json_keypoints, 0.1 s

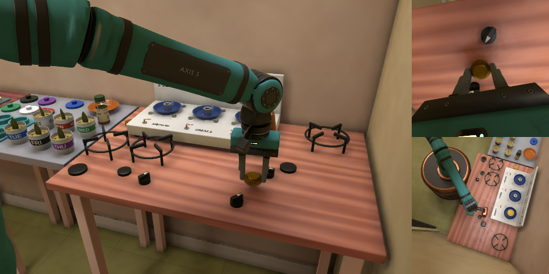R 627 -231 46, 0 0 -100, -44 90 0, 43. Camera 45 -569 522, 67 56 -48, 63 -77 -2
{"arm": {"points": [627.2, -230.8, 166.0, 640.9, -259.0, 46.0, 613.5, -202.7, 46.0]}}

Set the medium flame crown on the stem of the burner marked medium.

{"arm": {"points": [646.6, -172.6, 182.0, 653.4, -198.2, 61.9, 639.3, -147.0, 62.0]}}
